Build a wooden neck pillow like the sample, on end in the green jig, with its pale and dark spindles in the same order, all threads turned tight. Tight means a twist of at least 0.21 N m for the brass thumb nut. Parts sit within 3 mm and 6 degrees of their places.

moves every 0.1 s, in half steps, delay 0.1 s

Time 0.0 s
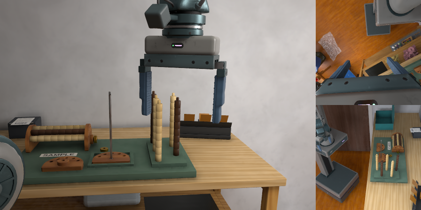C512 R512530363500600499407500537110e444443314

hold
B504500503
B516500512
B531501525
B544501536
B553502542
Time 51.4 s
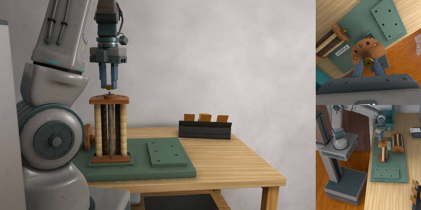C512 R463537477500600500592500461028e472448394

R500512500
R500512500
R500508500
hold
hold
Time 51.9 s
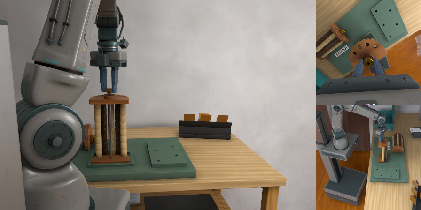C512 R463539477500600500592500461028e473448395

R499502501500548500500
R500502500500596500500
R499502501500614500500
R499502501501616501500
R500502500501616501500
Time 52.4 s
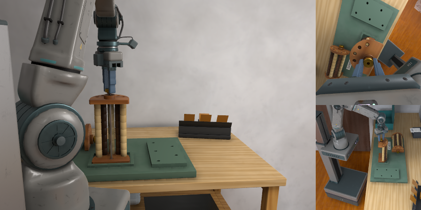C512 R463539477500600500538500408028e468447395

R500502500501616501500
R500502500501616501500
R500502500501616501500
R500502500501616501500
R500502500501616501500
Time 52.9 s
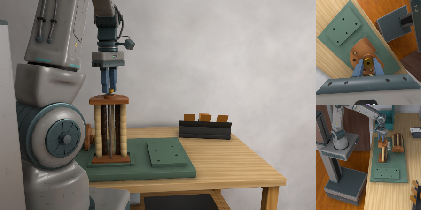C512 R463539477500600500445500417028e465447395

R500502500501616501500
R499502499500616500500
R499502499500616500500
R499502499501614501500
R497502500501614501500
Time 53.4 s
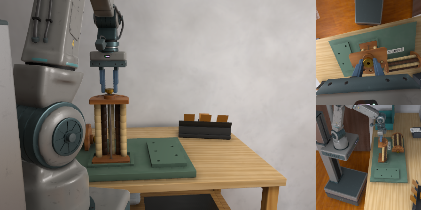C512 R463540477500600500401500510028e462446395

R497502500500616500500
R497502500500616503500
R497502500501616501500
R497502500501616501500
R497502500501616501500
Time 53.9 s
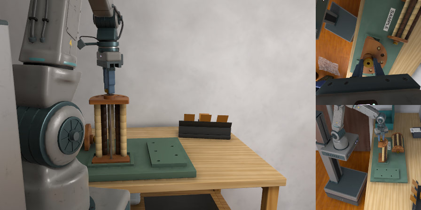C512 R463540477501600500463500593028e459446395

R497502500501616501500
R497502500503616503500e500500500
R499502501503616503500
R499502501501616501500
R499502501501614501500
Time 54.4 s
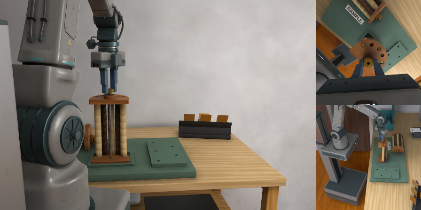C512 R463540477500600500565500576028e458446395

R499502501501606501500
R499502501501568501500
hold
R499502501500504500500
hold
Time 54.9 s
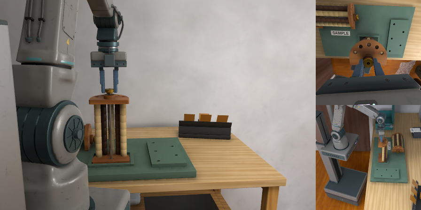C512 R463540477500600500597500524028e457446396

hold
R500502500500500500510
R500502500500500500509
hold
hold
R500500500500490500515
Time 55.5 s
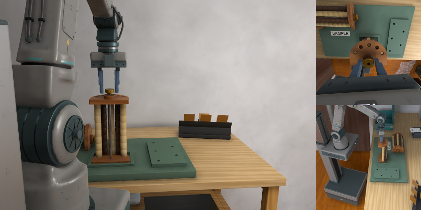C512 R463540477500600500597500523037e457446396

R500500500500452500500
R500498500500410500500
R500498500500388500500
R500498500500384500500
R500500500500386500500
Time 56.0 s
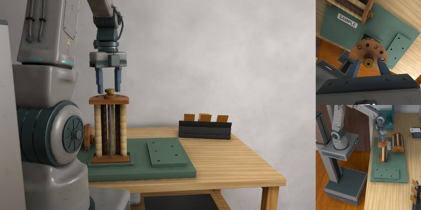C512 R463540477500600500569500572052e457446396

R501500499500386500500
R500500500501386499500
R500500500500386497500
R499500499499384499500e513502499
R500500500499384499500
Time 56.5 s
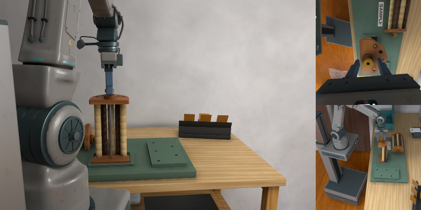C512 R463540477500600501470500595052e459446395

R503500500500386500500
R499500501500386500500
R497500500499386499500
R500500500499386499500
R501500499500384500500
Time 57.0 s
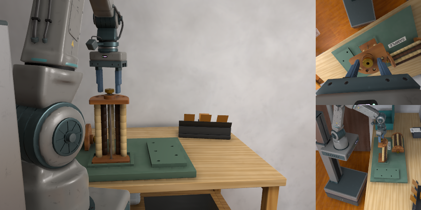C512 R462540477500600500402500518052e461446395

R501500499500384500500
R500500500499386499500e517502501
R500500500499386499500
R501500501500386500500
R500500500500386500500
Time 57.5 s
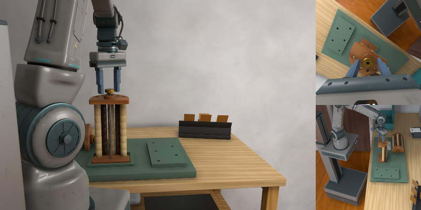C512 R463540477500600500437500422052e465447395

R500500500501386499500
R500500500500386500500
R500500500499384499500
R500500500499384499500e523504501
R500500500500386500500
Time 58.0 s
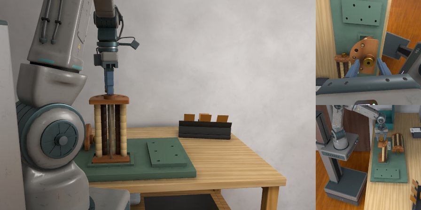C512 R462540477500600500549500413052e470447395

R501500499500394500460
R501500499500434500460
R500500500500476500469
hold
R499500501500508500500
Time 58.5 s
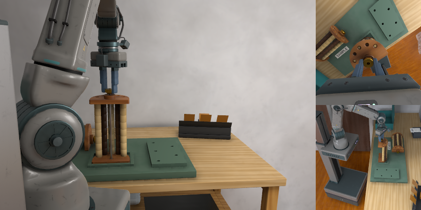C512 R463540477500600500591500458029e472448395

R499500501500550500500
R500500500500592500500
R500500500501612501500
R500500500501616501500
R499500501501616501500
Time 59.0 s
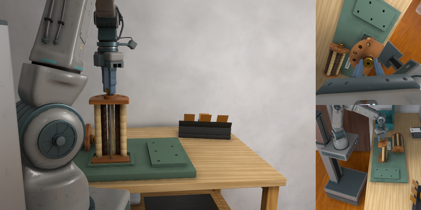C512 R463540477500600500553500415029e469447395

R499500501501616501500
R499500501501616501500
R500500500501616501500
R500500500501616501500
R499500501501616501500
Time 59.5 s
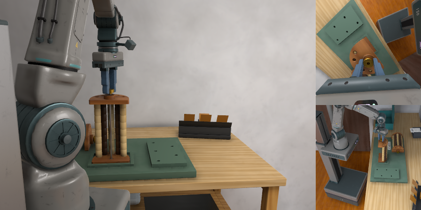C512 R463540477500600500441500420029e464447395

R499500501500616500500
R500500500500616500500
R500500500501616501500
R499500499501616501500
R497500500501616501500
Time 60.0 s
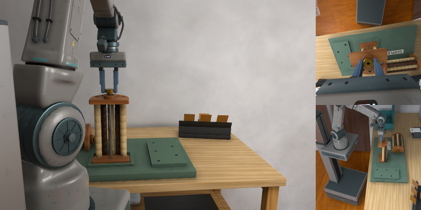C512 R463540477500600500401500515029e461446395

R497500500501616501500
R500500500501616501500
R500500500501616501500
R499500501501616501500
R499500501501616501500
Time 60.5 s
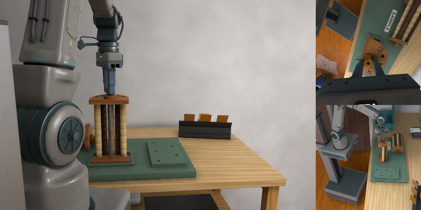C512 R463540477501600500468501595029e459446396

R499500501501616501500
R499500501501616501500e500498497
R497500500501616501500
R500500500501616501500
R500500500503616500500
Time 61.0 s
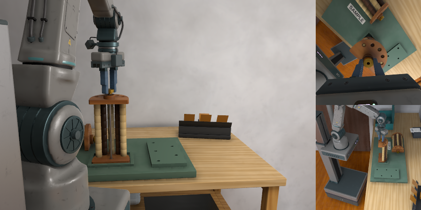C512 R463540477500600500569500572029e457446396

R500500500501608501500
R500500500501568501500
R499500501500526500500
hold
hold
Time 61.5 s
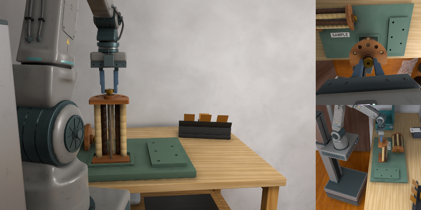C512 R463540477500600500599500517029e456446396

R500500500500498500510
R500500500500498500508
hold
hold
R501500499500494500515
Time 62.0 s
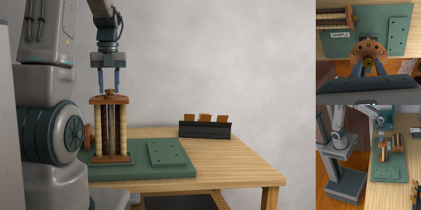C512 R463540477500600500598500518037e456446396

R500500500500454500500
R500500500500412500500
R501500499500392500500
R501500499500388500500
R500500500501386499500
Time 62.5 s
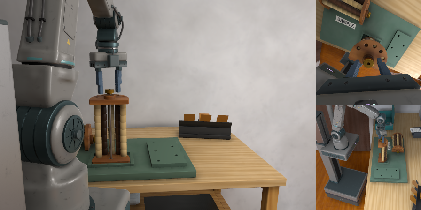C512 R463540477500600500567500574052e458446396

R500500500501386499500
R500500500499388499500
R500498500499388499500
R499500501500388500500e513502499
R500500500500388500500
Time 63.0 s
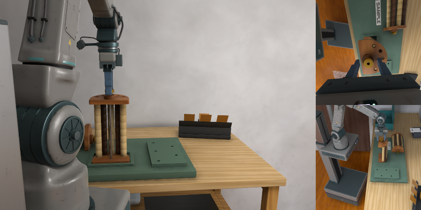C512 R463540477500600500468500595052e459446395

R501500499499386499500
R500500500499386499500
R500500500500388500500
R500500500500388500500
R500500500499388499500
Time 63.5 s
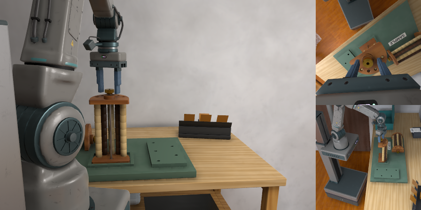C512 R463540477500600500402500519052e462446395

R500500500499388499500
R500500500500388500500e516502499
R501500499500388500500
R501500499499386499500
R499500501500386497500
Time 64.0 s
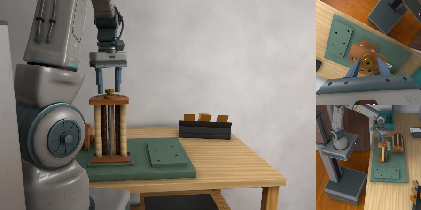C512 R463540477500600500435500424052e465447395

R499500501500388500500
R501500499500388500500
R503500500500388500500
R500500500500396500460e521504500
R500500500500434500460
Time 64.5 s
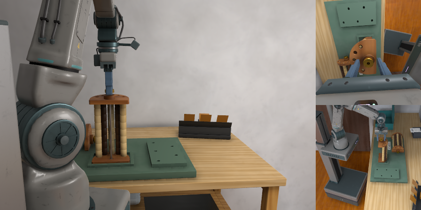C512 R463540477500600500534500406051e469447395

R501500499500476500463
hold
R499500501500508500500
R500500500500548500500
R500500500500590500500
